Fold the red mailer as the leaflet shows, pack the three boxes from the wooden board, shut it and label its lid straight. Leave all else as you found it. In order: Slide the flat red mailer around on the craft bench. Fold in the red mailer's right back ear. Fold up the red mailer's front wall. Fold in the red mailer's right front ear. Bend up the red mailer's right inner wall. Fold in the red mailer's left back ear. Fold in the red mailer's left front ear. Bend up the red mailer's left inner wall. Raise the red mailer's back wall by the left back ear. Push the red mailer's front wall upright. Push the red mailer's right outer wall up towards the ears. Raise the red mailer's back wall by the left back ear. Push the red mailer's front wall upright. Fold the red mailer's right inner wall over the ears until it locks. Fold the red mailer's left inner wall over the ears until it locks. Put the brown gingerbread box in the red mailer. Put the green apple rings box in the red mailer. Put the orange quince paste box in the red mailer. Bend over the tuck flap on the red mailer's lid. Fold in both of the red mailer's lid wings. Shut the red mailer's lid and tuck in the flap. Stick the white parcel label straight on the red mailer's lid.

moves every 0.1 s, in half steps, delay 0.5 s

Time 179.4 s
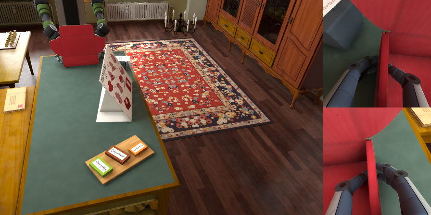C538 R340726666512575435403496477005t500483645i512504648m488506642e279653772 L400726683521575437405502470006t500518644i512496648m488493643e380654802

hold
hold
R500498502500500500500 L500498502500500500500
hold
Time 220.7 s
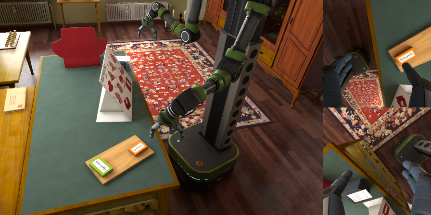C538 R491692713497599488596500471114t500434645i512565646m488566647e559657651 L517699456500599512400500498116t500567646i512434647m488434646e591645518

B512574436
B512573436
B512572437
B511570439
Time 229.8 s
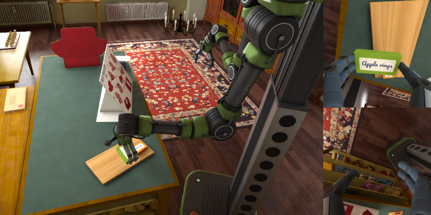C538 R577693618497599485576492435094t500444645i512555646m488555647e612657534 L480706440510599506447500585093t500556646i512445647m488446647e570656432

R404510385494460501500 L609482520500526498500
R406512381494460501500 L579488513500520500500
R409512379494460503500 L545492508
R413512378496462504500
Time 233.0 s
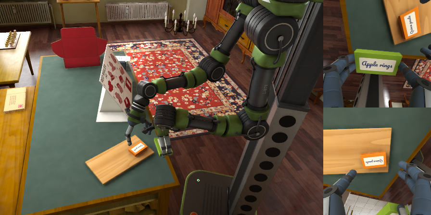C538 R487710465509599492570499571094t500444645i512555646m488555647e571647522 L514700446511599503474500596093t500556646i512445647m488446647e598657436

hold
hold
R502498504 L504500502
hold
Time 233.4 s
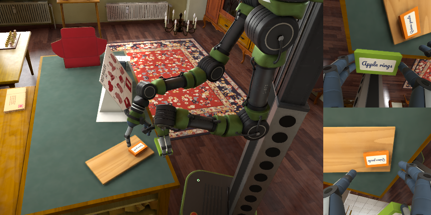C538 R486710464509599492569500572094t500444645i512555646m488555647e570646521 L515700446511599503474500596093t500556646i512445647m488446647e598656436

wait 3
R502526502
R502552502
R502566504
R502562502
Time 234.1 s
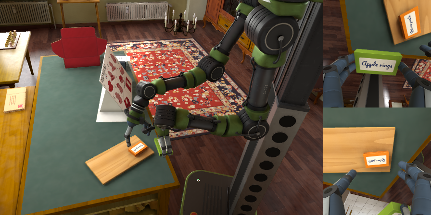C538 R486710464509599492569500572094t500444645i512555646m488555647e570646521 L515701446511599503474500596093t500556646i512445647m488446647e598656436

R502556502
R502548502
R502534502
hold
hold
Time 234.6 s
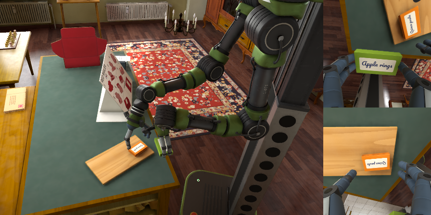C538 R486716464509599492569500572094t500444645i512555646m488555647e569645521 L515701446511599503474500596093t500556646i512445647m488446647e598656436

hold
hold
Rt500504500i500495500m500496500
Rt500505500m500495500
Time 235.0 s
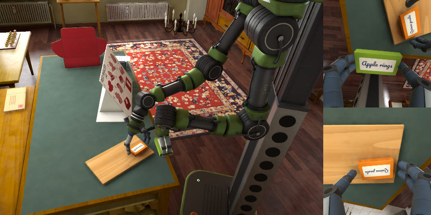C538 R486724465509599492569500572094t500444645i512555646m488555647e567644520 L515701446511599503474500596093t500556646i512445647m488446647e598656436

Rt500505500i500495500m500495500
Rt500505500i500495500m500495500
Rt500505500i500495500m500495500
Rt500505500i500495500m500495500
Rt500505500i500495500m500495500
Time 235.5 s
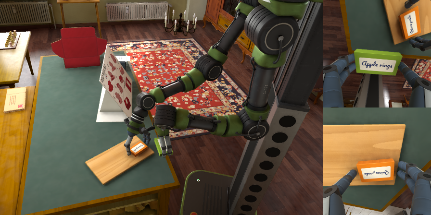C538 R486725465509599492569500572091t500445645i512553646m488553647e567644520 L515701446511599503474500596093t500556646i512445647m488446647e598656436

Rt500501500i500495500m500495500
Rt500502500i500498500m500498500
Rt500507500i500496500m500496500
Rt500512500i500494500m500494500
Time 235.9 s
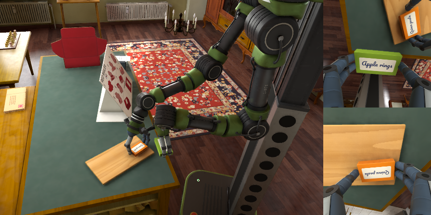C538 R486725465509599492569500572079t500451645i512548646m488547647e567644520 L515701446511599503474500596093t500556646i512445647m488446647e598656436

Ri500493500m500493500
Rt500511499i500491500m500491500
hold
hold
Ri500491500
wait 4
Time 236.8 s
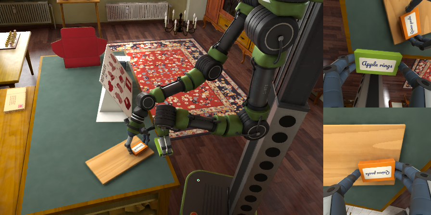C538 R486725465509599492569500572073t500455645i512545647m488545647e567644520 L515701446511599503474500596093t500556646i512445647m488446647e598656436

R502494500
R502478500
R504454502
R505428507
R508412519500504500500
R518416550500510500500
R528430585500518500500
R537446606498524500500
R538456614498526500500
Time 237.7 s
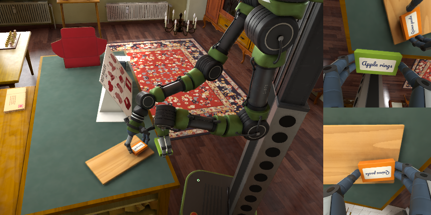C538 R486721465509599492569500572073t500455645i512545647m488545647e569645521 L515701446512599503474500596093t500556646i512445647m488446647e598656436

R539458618500528500500
R541458624500528500500
R544456629500530500500
R546458633500530498500
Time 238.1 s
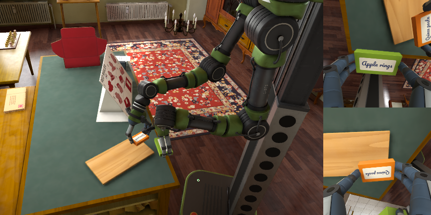C538 R488710470508599491572500569073t500455645i512545647m488545647e574648525 L515701446512599503474500596093t500556646i512445647m488446647e598656436

R546458635500530498500
R544458635500528500500
R544456635500528500500
R544456635502530500500
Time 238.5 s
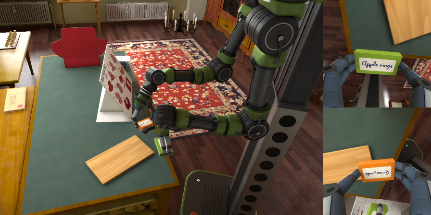C538 R494703491506599489583501556073t500455645i512545647m488545647e589655535 L515701446511599503474500596093t500556646i512445647m488446647e598656436

R546454633502532500500
R546452631502534498500
R543452618502536498500
R539454602502534496500
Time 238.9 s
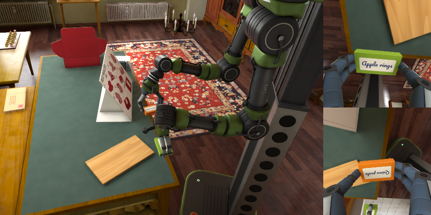C538 R500697509505599488590501544073t500455645i512545647m488545647e597656540 L515701446511599503474500596093t500556646i512445647m488446647e598656436

R528468569502526498500
R515480537502514498500
hold
hold
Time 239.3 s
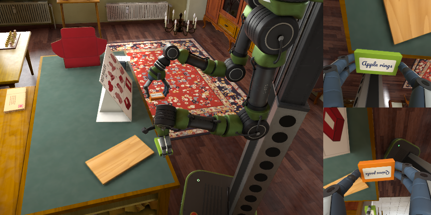C538 R508689533502599487597501526073t500455645i512545647m488545647e608657542 L515701446511599503474500596093t500556646i512445647m488446647e598656436

hold
hold
L502498500
hold
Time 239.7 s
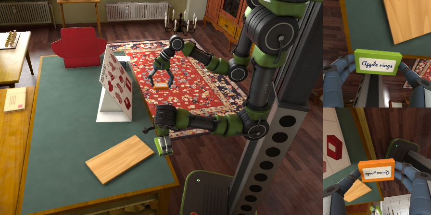C538 R512684543501599487599500513073t500455645i512545647m488545647e609657542 L515701446511599503474500596093t500556646i512445647m488446647e598656436

R502500498
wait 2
B500499500
B501496501
B501492503
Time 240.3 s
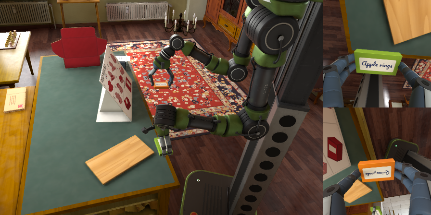C538 R512684544502599488599500513073t500455645i512545647m488545647e609657542 L515700446511599503474500596093t500556646i512445647m488446647e598656436

B502487505
B502483506
B503478507
B504474508
B505469510
B505466511
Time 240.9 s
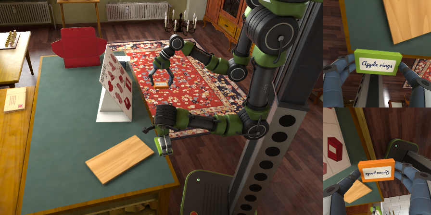C538 R512684544502599488599500513073t500455645i512545647m488545647e609657544 L515701447511599503473500596093t500556646i512445647m488446647e598656437

B505462513
B506458514
B507454515
Li500508501m500509500 B508451516
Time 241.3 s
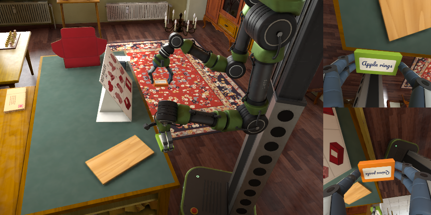C538 R511684551502599488599500515073t500455645i512545647m488545647e609657552 L516701454511599503471500596093t500556646i512445647m488446647e600657445

B508448518
B509444519
B509441520
B510438520
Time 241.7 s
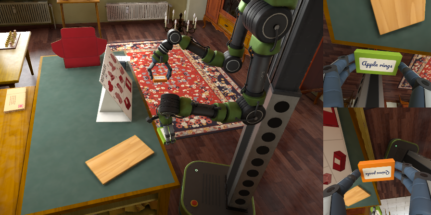C538 R510684564502599488598500519073t500455645i512545647m488545647e607657572 L519701467511599504467500595093t500556646i512445647m488446647e603656465

B510436521
B511433522
B511431523
B511429524
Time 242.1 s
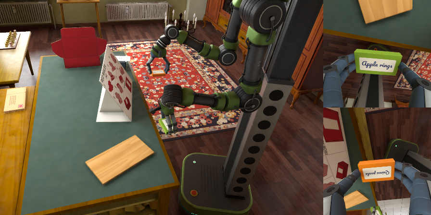C538 R507684581503599488597500524073t500455645i512545647m488545647e603657594 L521701485511599504463500593093t500556646i512445647m488446646e605657487

B511427524
B512425525
B512424525
B513424526
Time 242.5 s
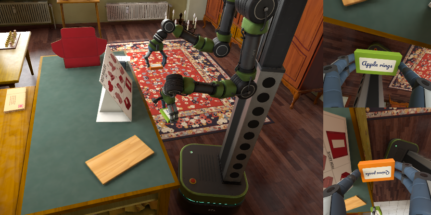C538 R504684598504599489596500529073t500455645i512545647m488545647e600657614 L523700503511599505458500591093t500556646i512445647m488446646e607657507

B513423526
B513422526
B512422526
B512422526
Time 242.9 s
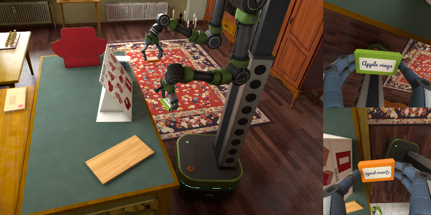C538 R497684620504599489593500536073t500455645i512545647m488545647e592657643 L523700527510599506452500587093t500556646i512445647m488446646e607657536

B512423526
B513423526
B513424525
B512421522
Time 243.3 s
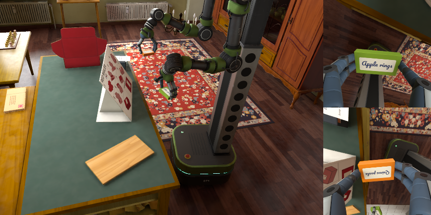C538 R488684646505599489590500544073t500455645i512545647m488545647e579657680 L521701555510599507444500583093t500556646i512445647m488446646e603657575

B512423526
L489498529498500498500 B512426526
B512429524
R509498509 B511432523
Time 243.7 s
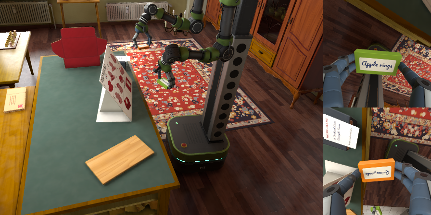C538 R480683667506599490586500551073t500455645i512545647m488545647e566657708 L520700578509599507438500579093t500556646i512445647m488446646e598657606

B510435522
L501506490 B509438521
B509441520
B510443520
